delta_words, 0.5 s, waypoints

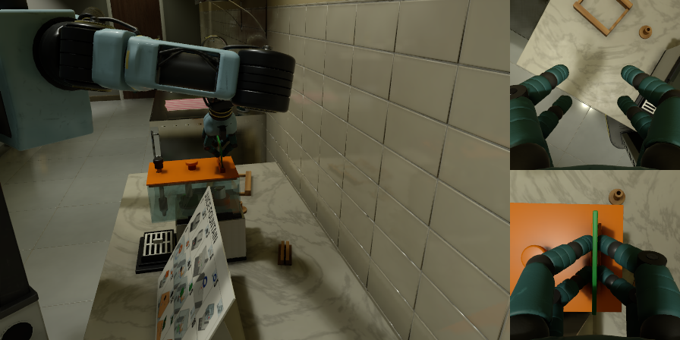R -102 345 1015, -10 86 50, 98 -1 22, 0, tips 19 -7 130, 19 8 131, -19 7 131, -19 -7 131. L -395 212 1273, 36 88 30, 65 0 -76, 50, tips 18 33 131, 19 -33 131, -19 -33 131, -19 33 131. Base. Camera 1423, 0 38 93, 100 1 0

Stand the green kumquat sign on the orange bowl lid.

R right 2 down 2 near 2 tipaway 0 open 1t500513493i500480489m500479487r500520489 L right 0 close 1t500500500i500500500m500500500 B500500500
